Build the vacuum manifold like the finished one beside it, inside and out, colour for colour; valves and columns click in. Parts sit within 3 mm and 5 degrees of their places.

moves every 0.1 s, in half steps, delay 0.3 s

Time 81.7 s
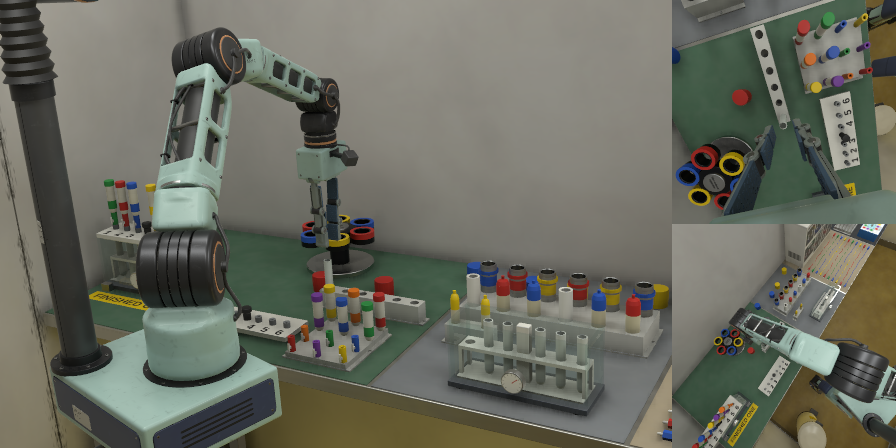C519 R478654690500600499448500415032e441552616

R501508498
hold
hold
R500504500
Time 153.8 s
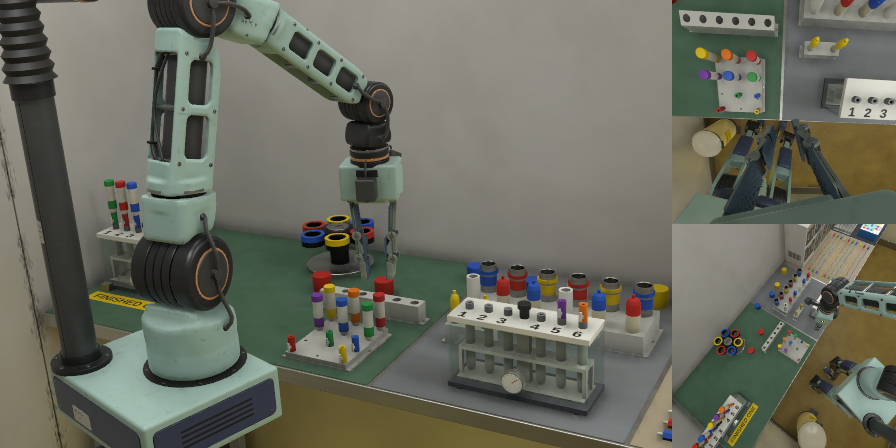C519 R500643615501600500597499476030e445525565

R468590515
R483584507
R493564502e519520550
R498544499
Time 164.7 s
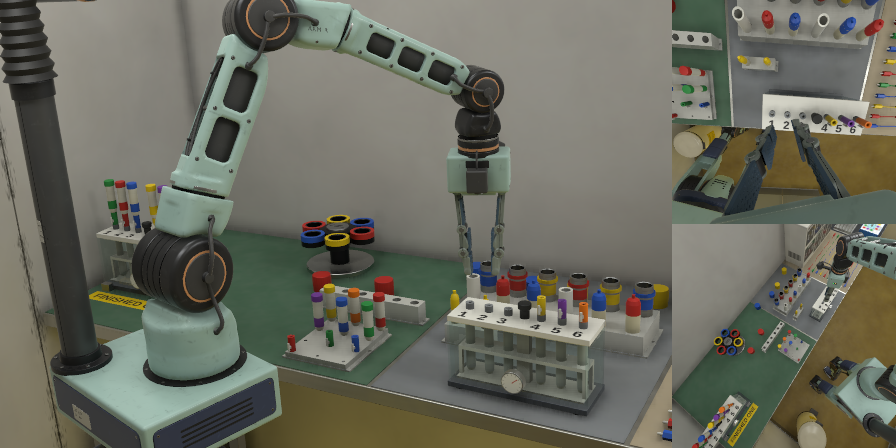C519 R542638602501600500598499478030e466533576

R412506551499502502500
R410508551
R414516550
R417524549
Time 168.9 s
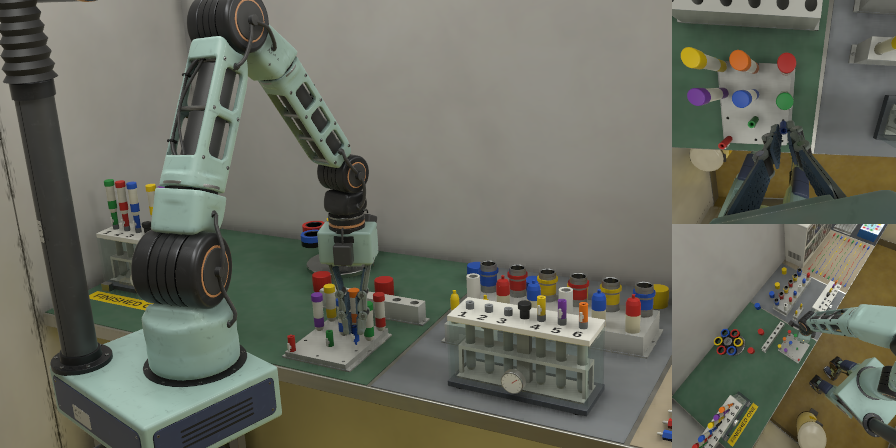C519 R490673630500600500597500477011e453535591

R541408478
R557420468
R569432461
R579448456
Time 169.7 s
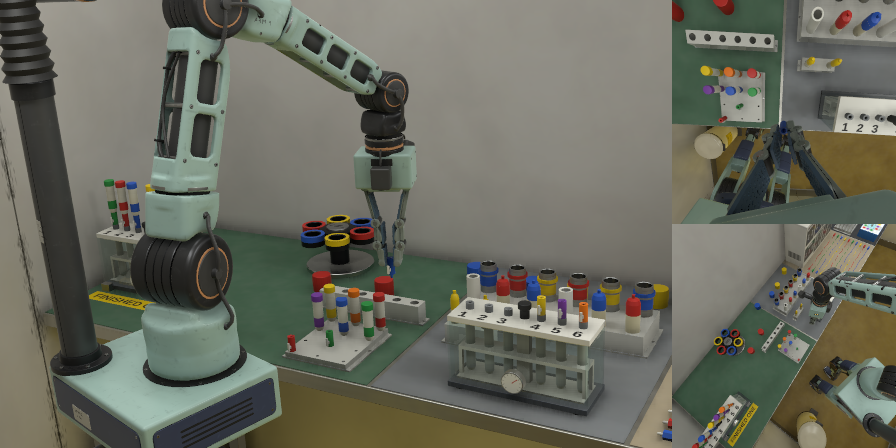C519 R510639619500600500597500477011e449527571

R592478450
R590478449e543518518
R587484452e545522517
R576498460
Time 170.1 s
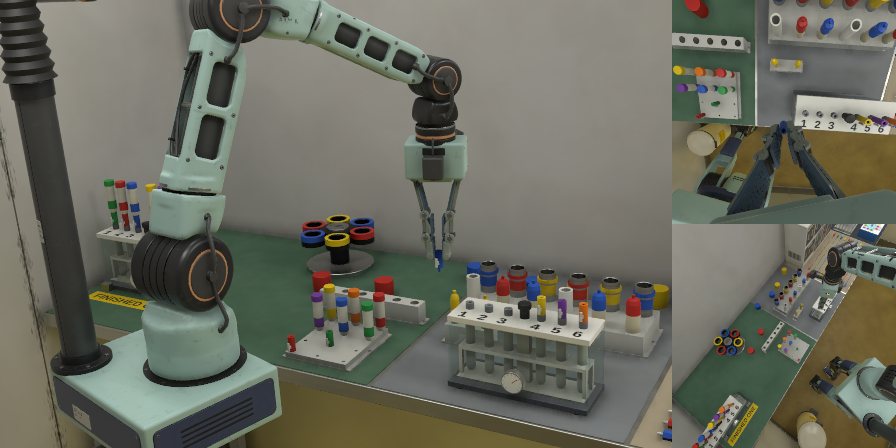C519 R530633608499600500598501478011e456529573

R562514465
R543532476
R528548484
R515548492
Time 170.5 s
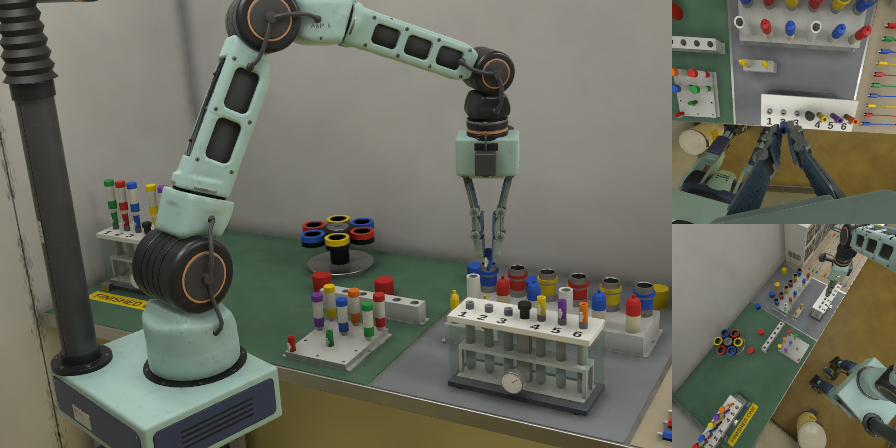C519 R549631599499600500598501478011e467534576

R505538497
R500522500
R500508500
R498502499500498500500
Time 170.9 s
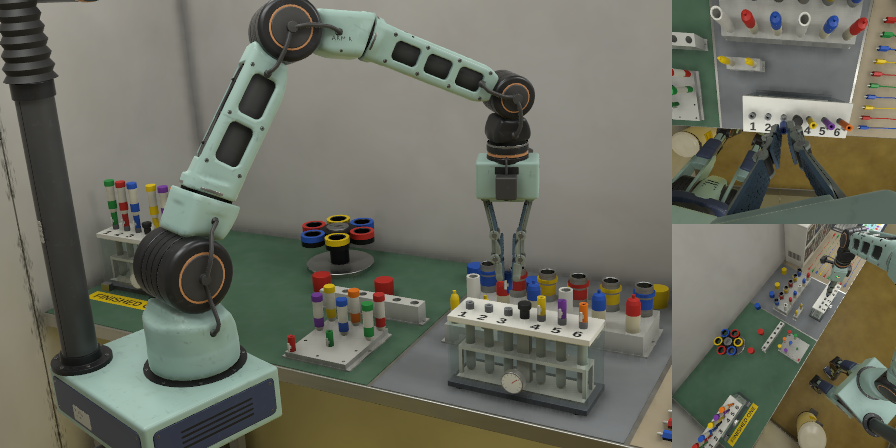C519 R554641596499600500598501478011e474538578

hold
hold
hold
R500506500
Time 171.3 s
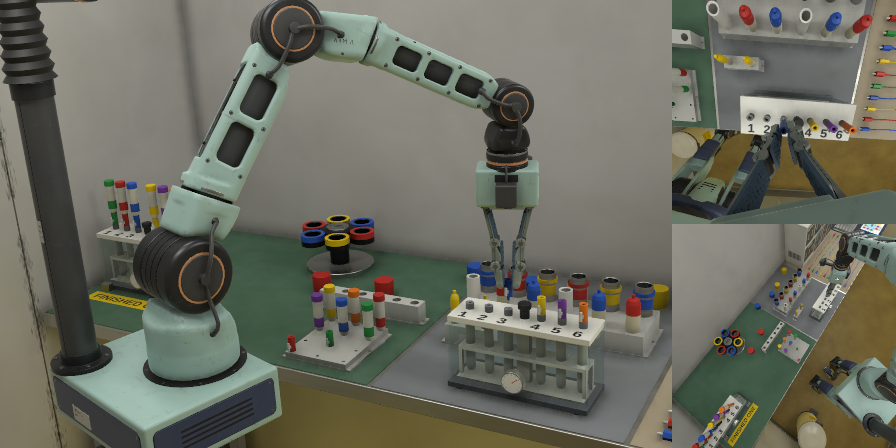C519 R554643596500600500598500479011e475538578

R500512500
R500516500
R498518499499500497500
R498518499
R500518500
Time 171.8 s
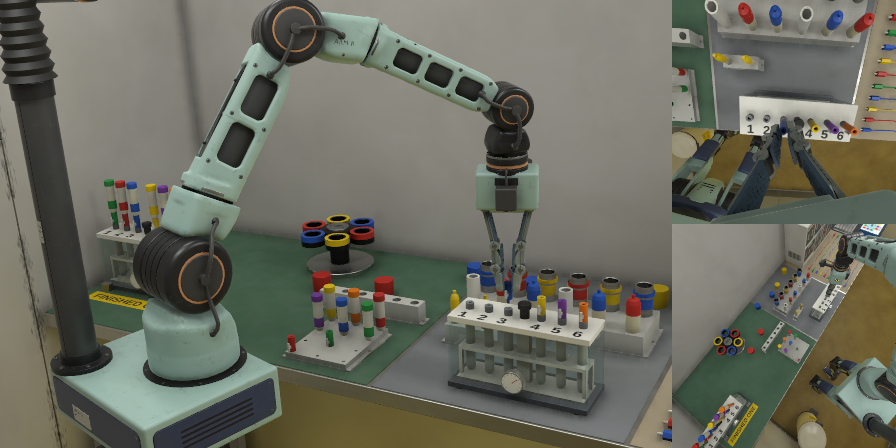C519 R554644596500600500598500479011e475539579

R500522500
R500522500
R500532500
R500540500
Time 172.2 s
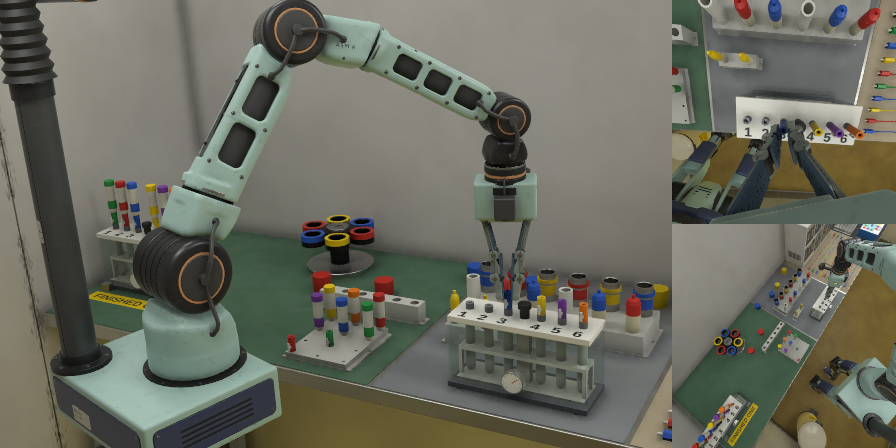C519 R554648596501600500598499479011e476539579

R500544500
R500546500499500504500
R500548500
hold
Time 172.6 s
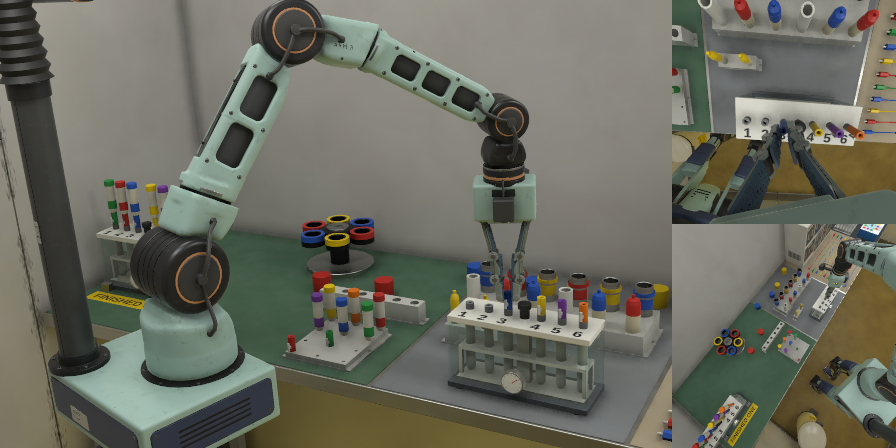C519 R554648596502600500598498479012e476539579

hold
R508506502499500502500
hold
hold
hold
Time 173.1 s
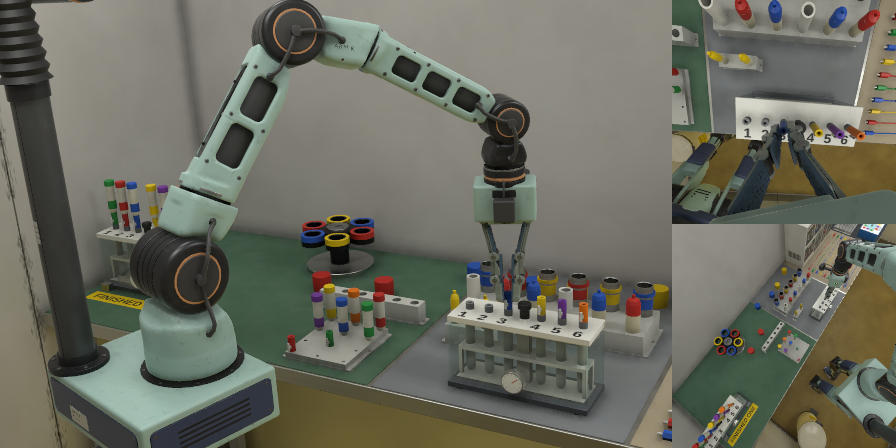C519 R554649596502600501598498479011e477540579

hold
R504504501
R502502501
R502500501
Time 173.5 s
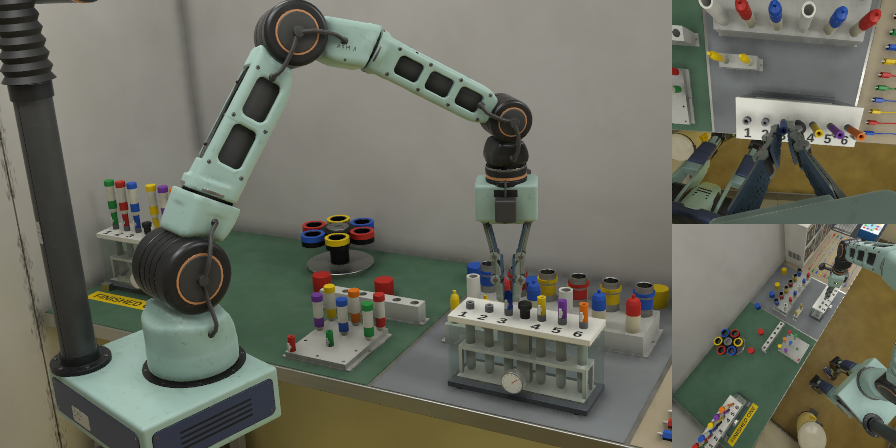C519 R554649596501600501598499480011e476540579

hold
R500496500
R500494500498500499500
hold
R500496500
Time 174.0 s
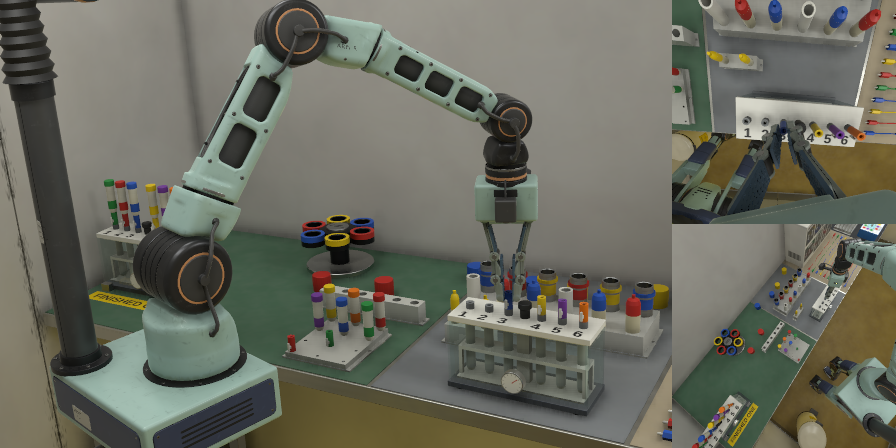C519 R554649596501600501598499480011e476539579

hold
hold
hold
R500502500
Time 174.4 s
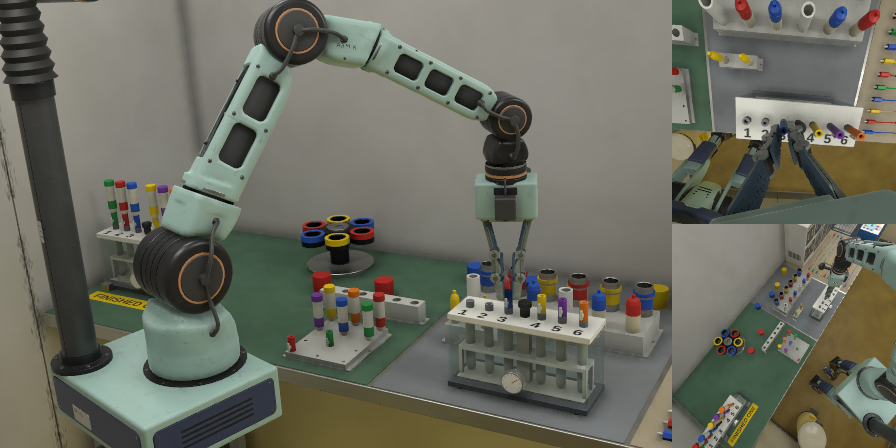C519 R554648596501600500598499480011e476539579

R500506500500500500510
R500504500500500500508
hold
hold
hold
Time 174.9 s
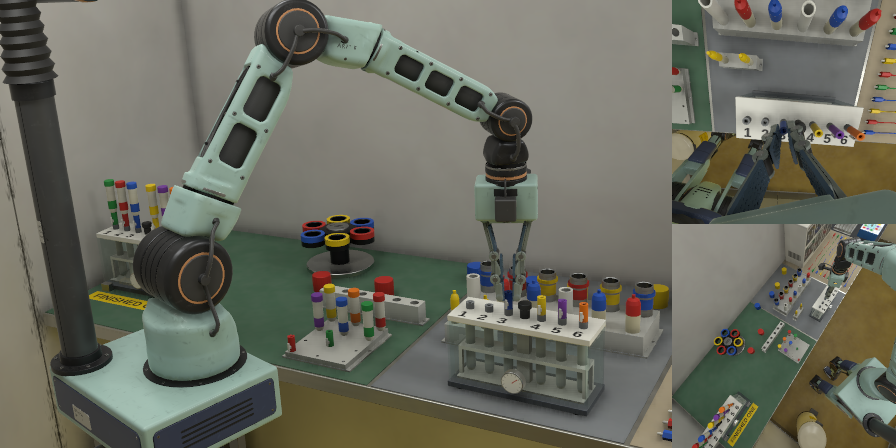C519 R554649596501600500598499480016e476539579

hold
hold
R498502499
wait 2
R501500498
hold
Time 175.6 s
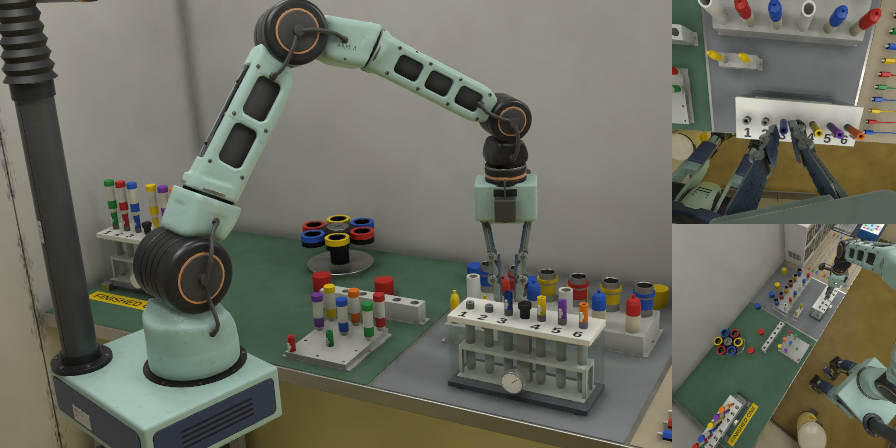C519 R554649596501600500598499480020e476539579

hold
R500490500
R499478502
R495460503
R488452505500502500510
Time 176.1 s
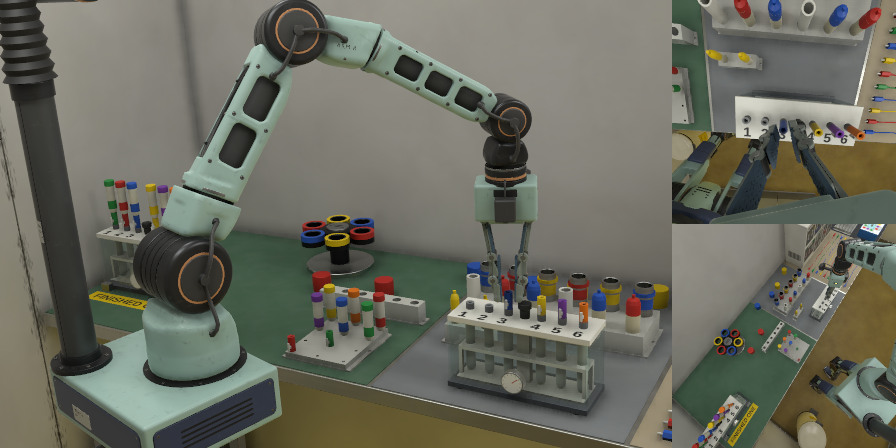C519 R554648595501600500598499480020e476539579

R475462511
R458482518
R438502528
R421516535
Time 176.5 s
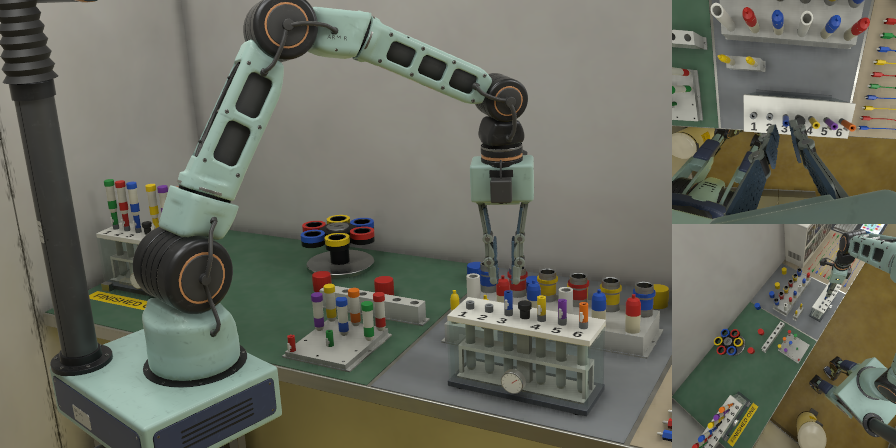C519 R552640596501600500598499479024e473537577

R409524540
R405526541
R402526542
R402526544
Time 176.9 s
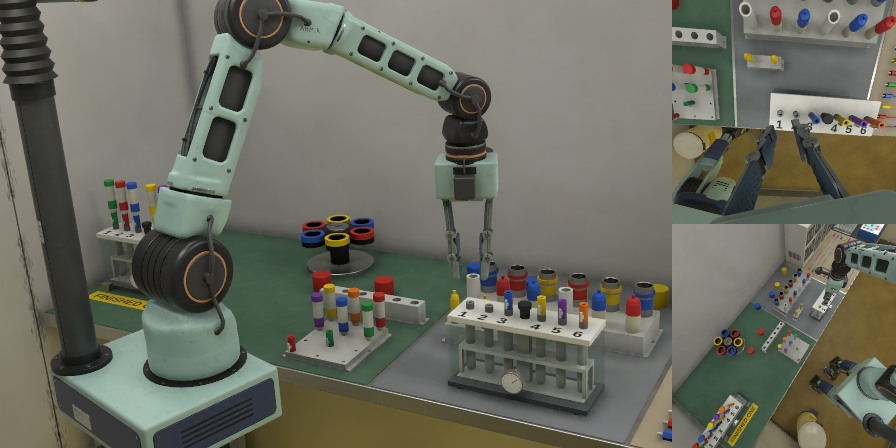C519 R537641603502600500598498479030e464532575

R402524544499502502500
R404524543
R402526544
R402526542
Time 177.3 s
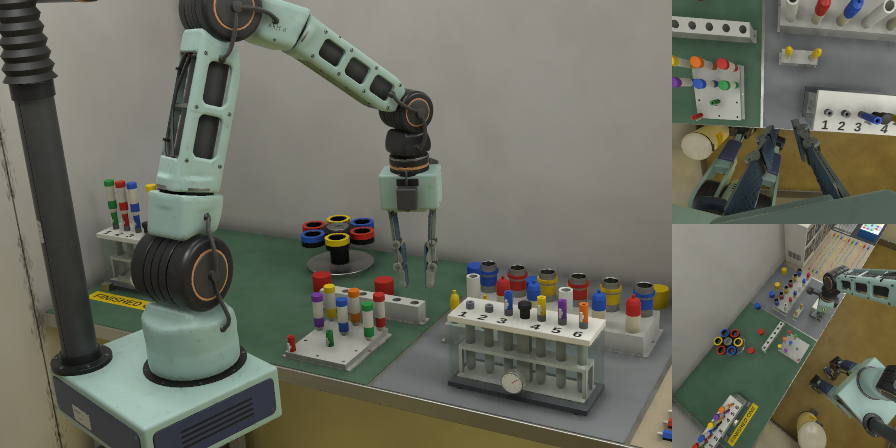C519 R515647612502600500598498478030e453528573

R404526543
R404526544
R402524542
R405524541501502503500
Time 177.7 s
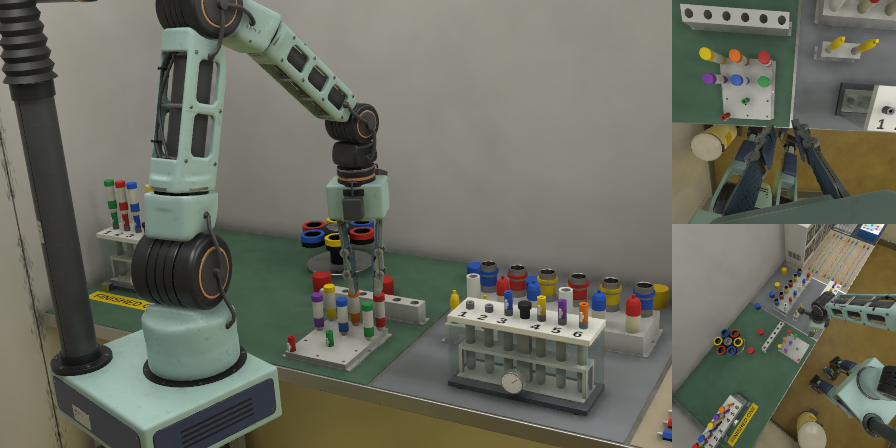C519 R496652620502600500597498478030e446527572

R412528539e479504527
R424536534
R443548528
R465556516
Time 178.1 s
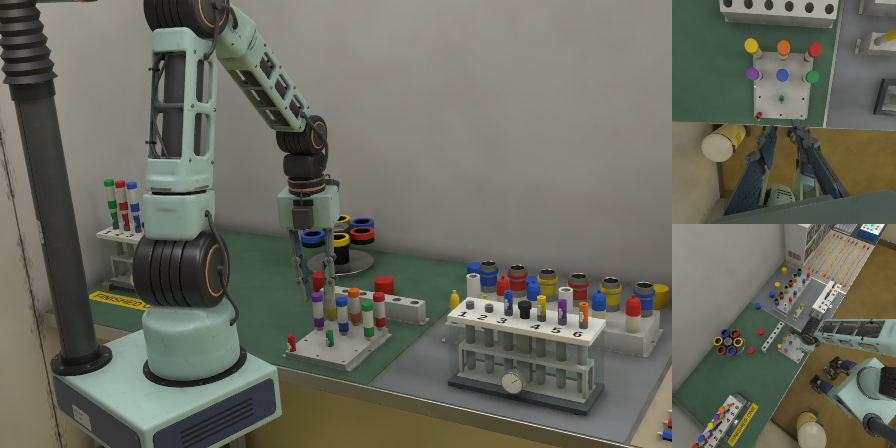C519 R472658630501600500597499477030e442527574

R485552508
R495542503
R500524500
hold
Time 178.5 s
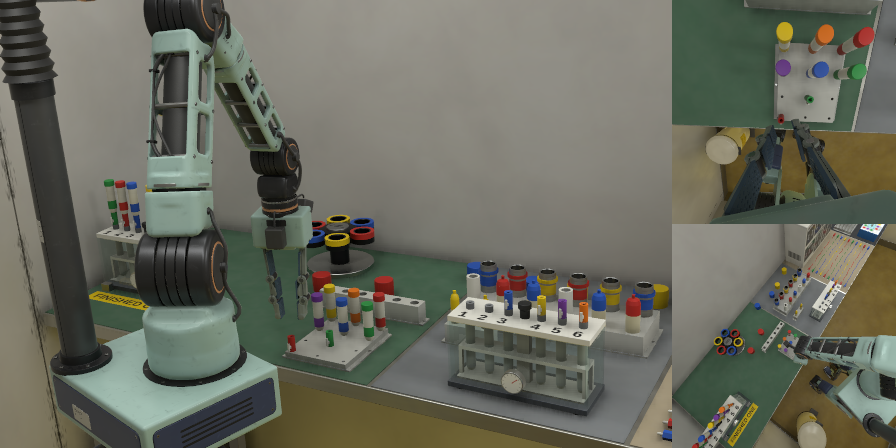C519 R461667635501600500597499477030e439529583

R500500500
hold
hold
R500510500
R498522499
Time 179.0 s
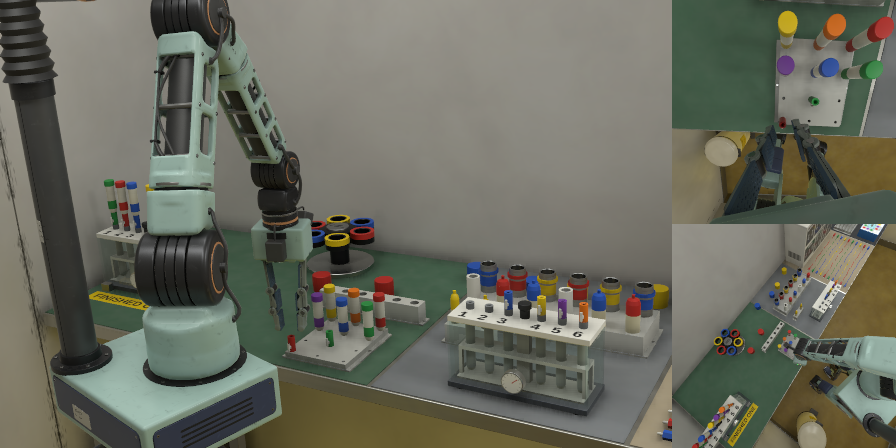C519 R461673635500600500597500477030e440531588

R498532499
R497532501
R498522499
R500508500
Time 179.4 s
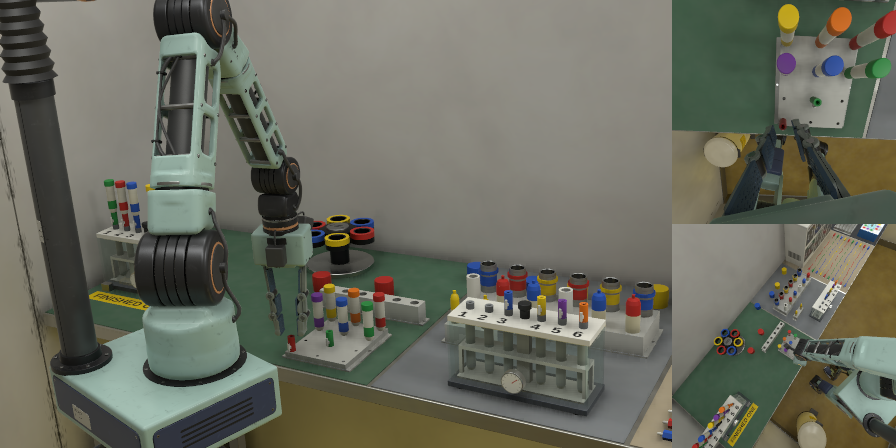C519 R461677635500600500597500477030e441532590

hold
hold
R500500500500500500470
hold
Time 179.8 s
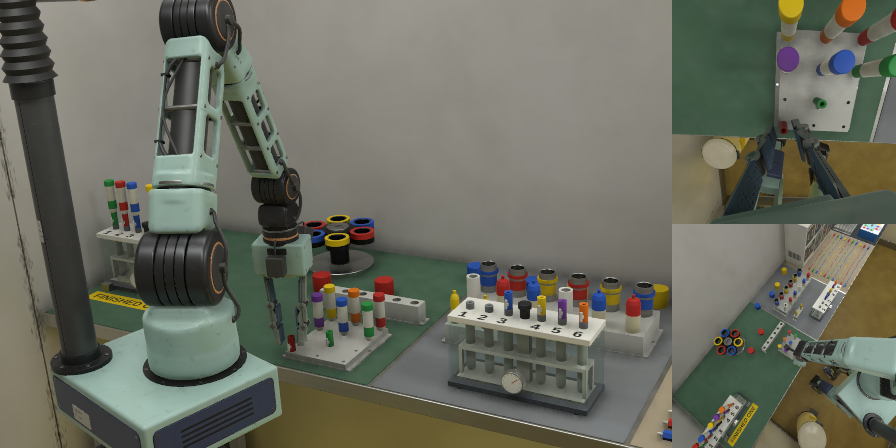C519 R460680635500600500597500477030e442535594

hold
hold
hold
hold
hold
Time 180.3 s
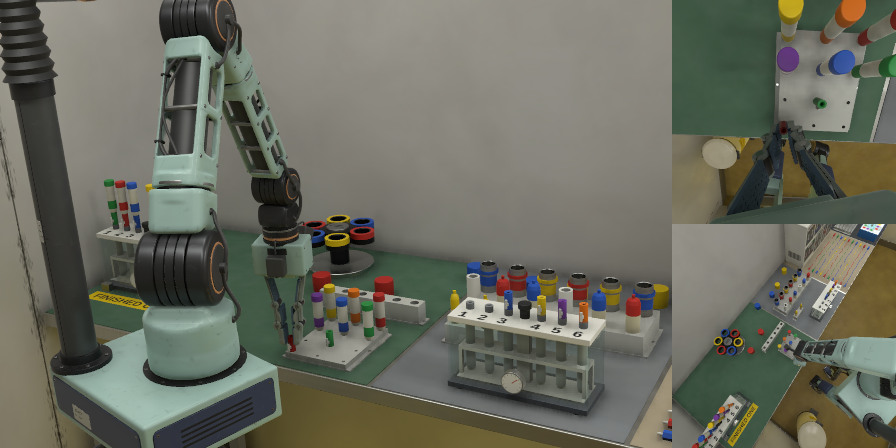C519 R460680635500600500597500477012e442535594

hold
R500490500
R500476500
R500456500
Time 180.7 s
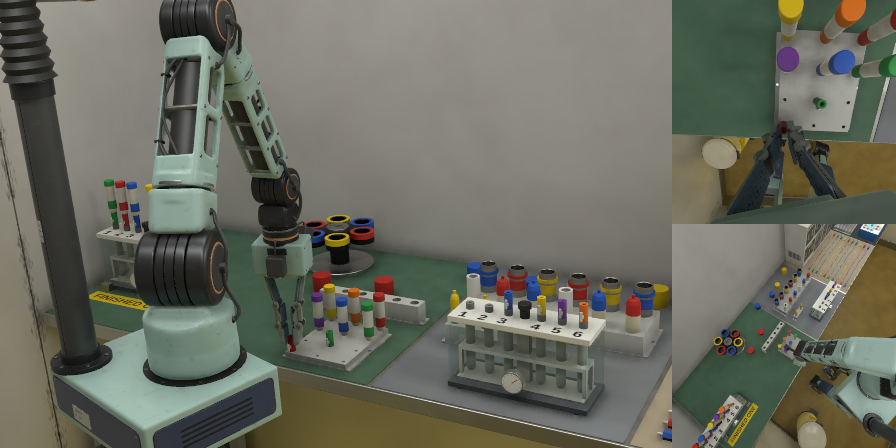C519 R460680635500600500597500477012e442535594

R503438499
R512422495
R525414489
R542422480
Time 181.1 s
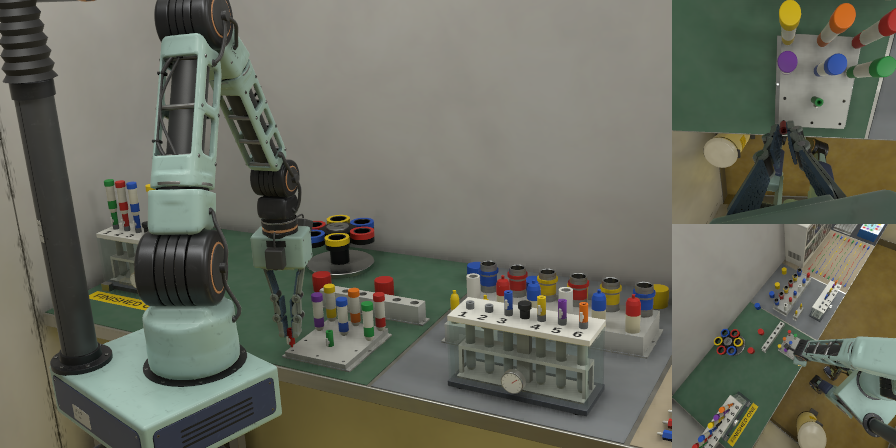C519 R460675635500600500597500477011e441532589

R561434474
R578452468
R590466464
R595476461
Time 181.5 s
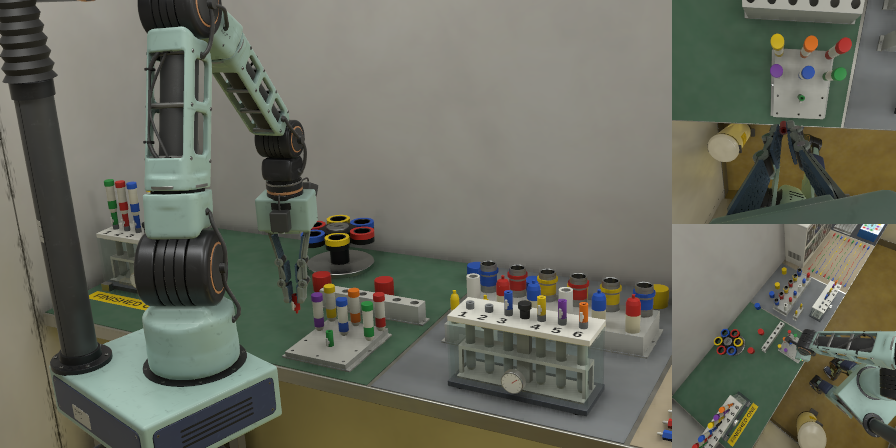C519 R466657633500600501597500477011e439526574

R595480459
R597480460
R595480461
R595480459499498497500
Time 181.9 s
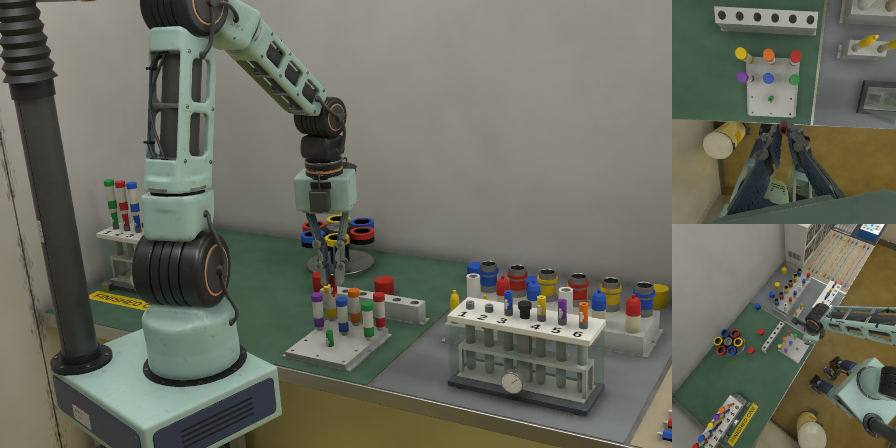C519 R482649626500600500597500477011e442525569

R595480459
R595480461
R596480462
R595480459e539516521
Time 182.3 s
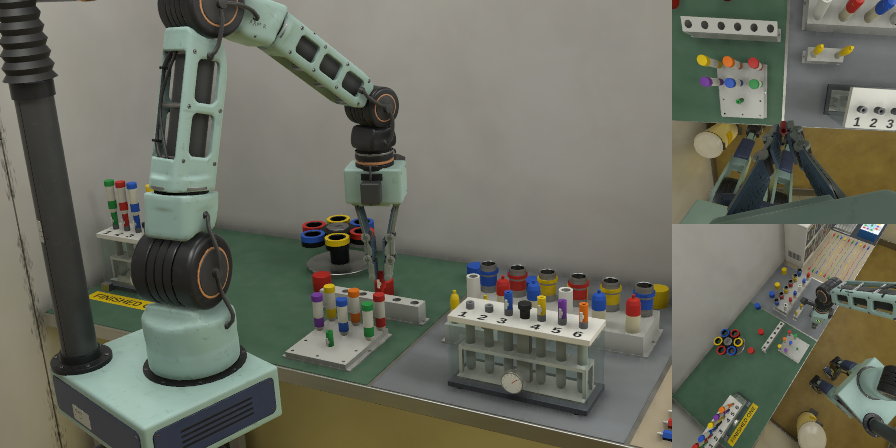C519 R506644617500600500597500478011e448526570

R593480461e541518522
R585482464
R575486470
R558500477
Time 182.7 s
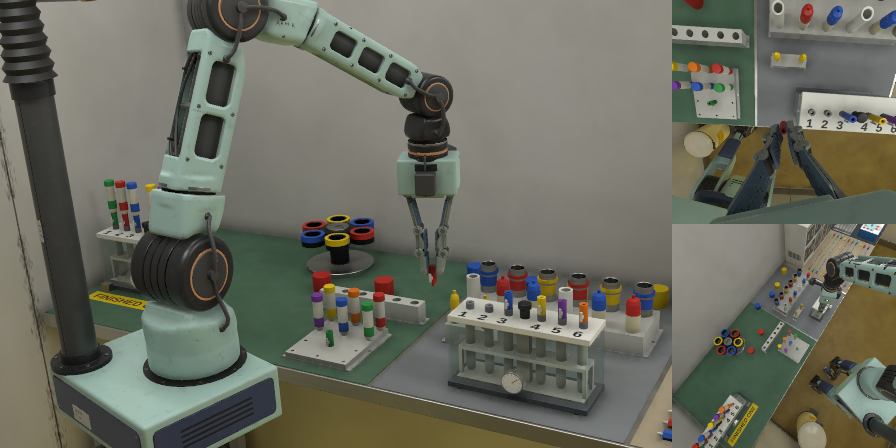C519 R528640608500600500597500478011e457529574

R538516485
R520528492
R509530497500498500500
R503520499
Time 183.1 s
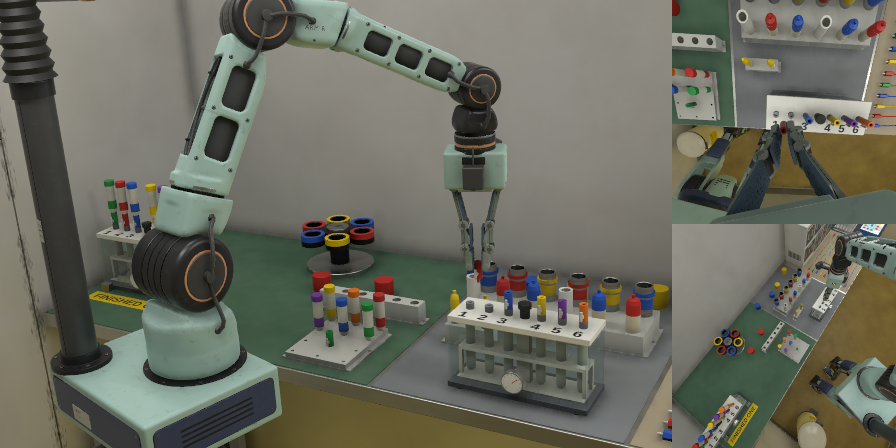C519 R544637601500600500598500478011e466534577

R500508500
hold
hold
R500506500
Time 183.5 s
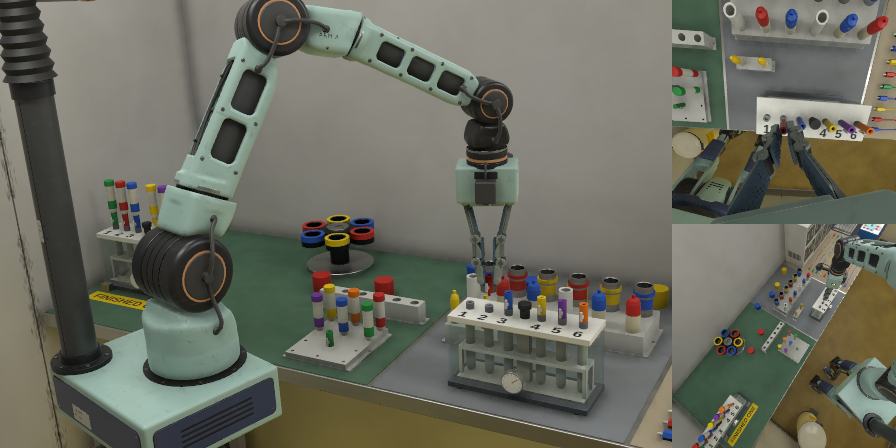C519 R547643600500600500598500479011e470536579

R500512500
R500516500
R498518499
R498518499
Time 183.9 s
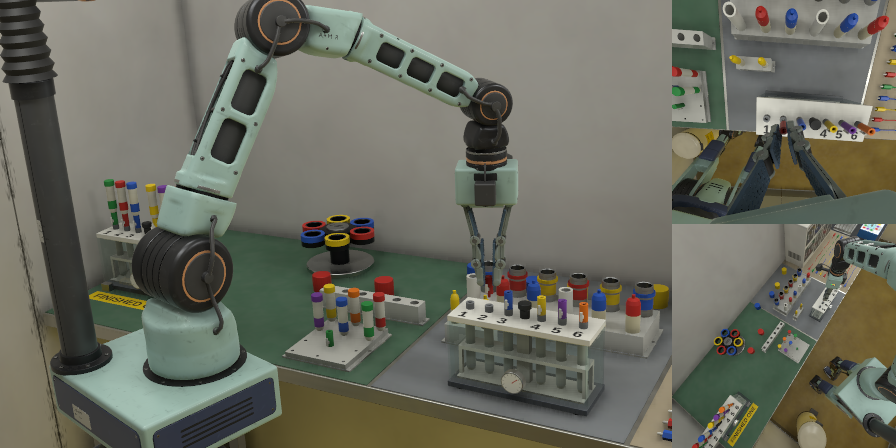C519 R547643600500600500598500479011e470536579

R500518500
R500520500
R500522500
R500532500500500500500
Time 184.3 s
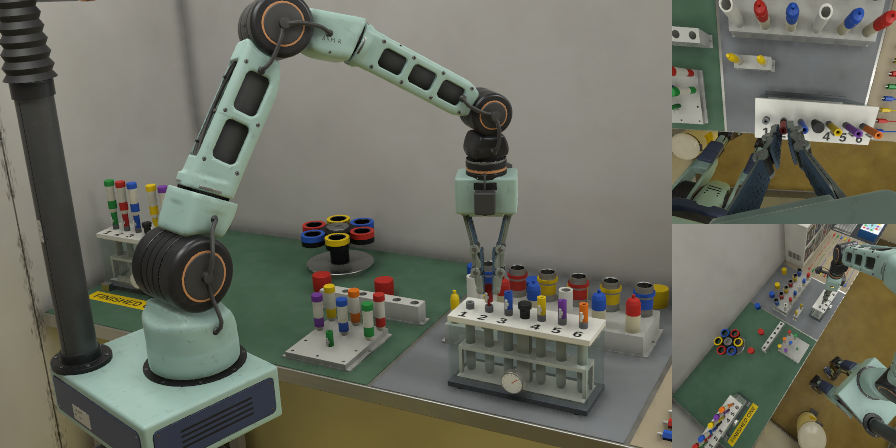C519 R547647600500600500598500479011e471537580

R500540500
R500544500
R500548500
hold
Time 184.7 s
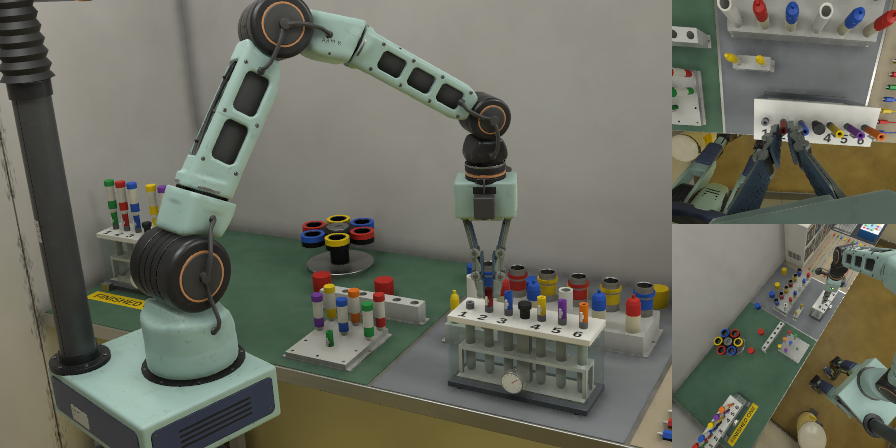C519 R547648600501600501598499479011e472537580

R500548500
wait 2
R500530500
R500512500
R500502500
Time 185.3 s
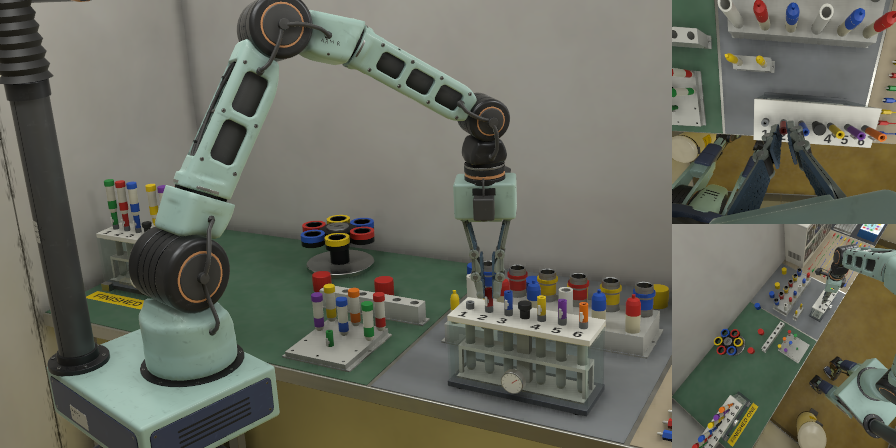C519 R547649600502600501598499479011e472537580

R500496500
R500492500
hold
hold
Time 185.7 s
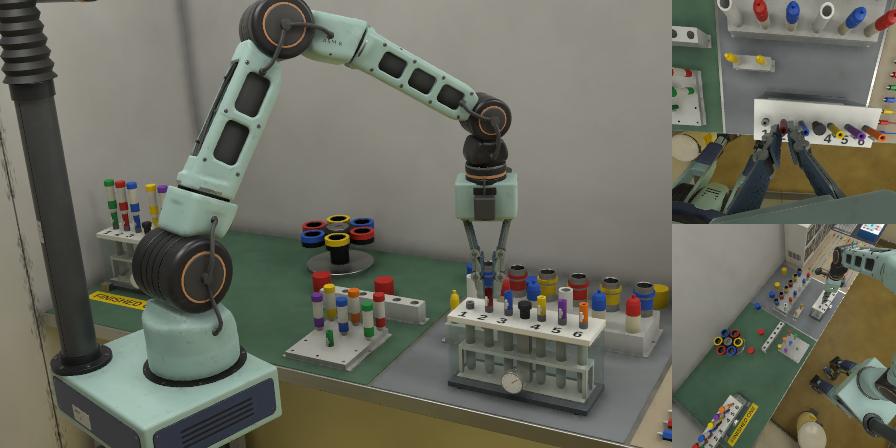C519 R547649600501600500598499479011e471537580

hold
R500498500
hold
hold
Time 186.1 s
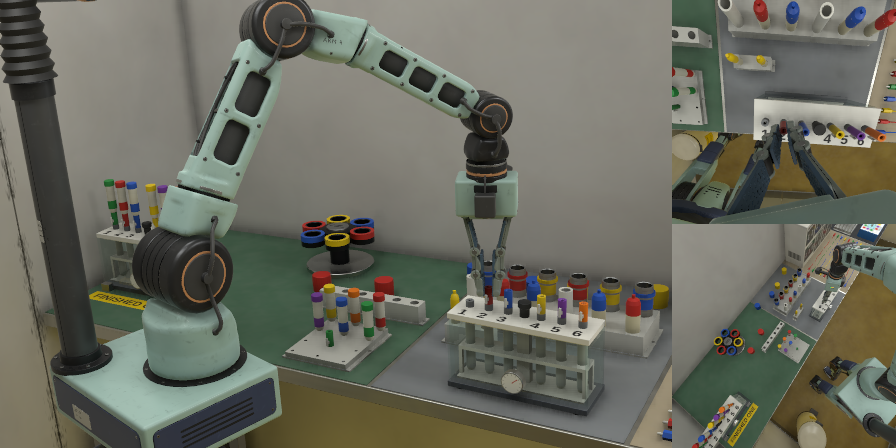C519 R547648600500600500598500479011e471537580

R500502500
R500506500500500500510
R500504500500500500508
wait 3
R500502500
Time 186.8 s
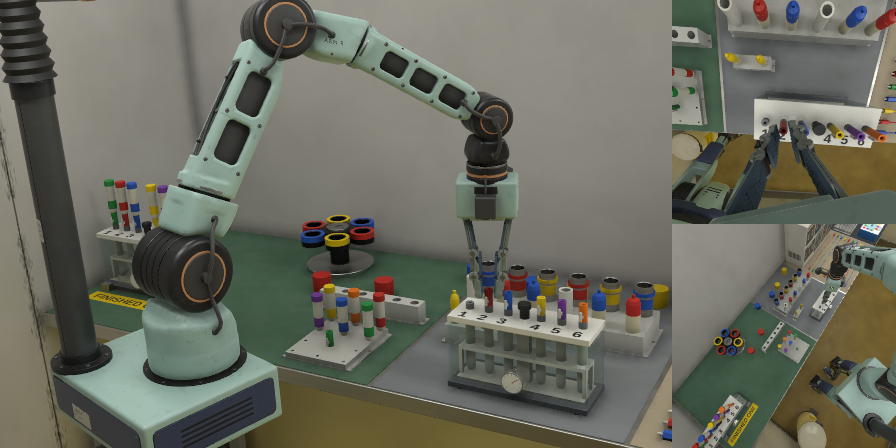C519 R547648600500600500598500479022e472537580

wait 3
R500492500
R500480500
R497462501
R492452504500500500510
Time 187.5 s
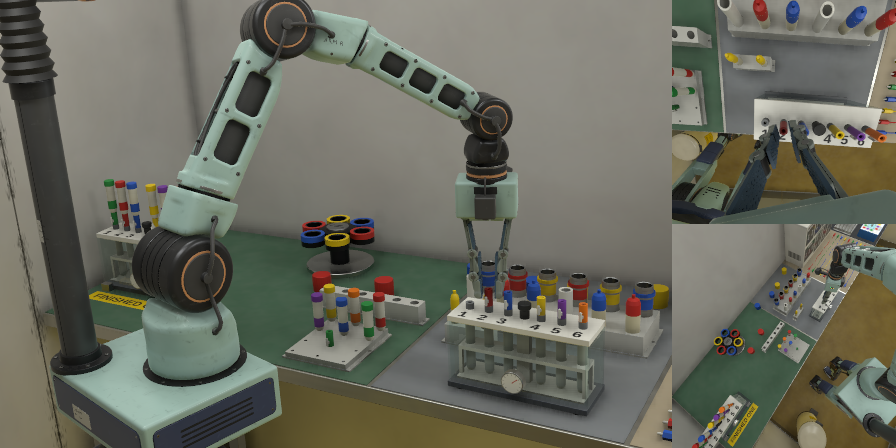C519 R547648600500600500598500479020e472537580

R480462508
R469478517
R451498528
R436512536
